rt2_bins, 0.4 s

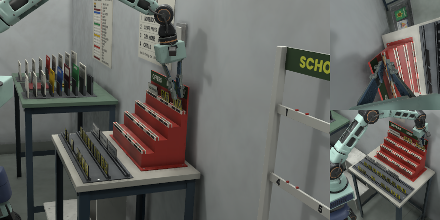R 703 38 252, 22 5 -97, -93 -29 -23, 12. Base. Camera 509 -1495 572, 10 97 -24, 99 -9 5

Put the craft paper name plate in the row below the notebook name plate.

0 90 147 127 127 133 128 216 128 128 128
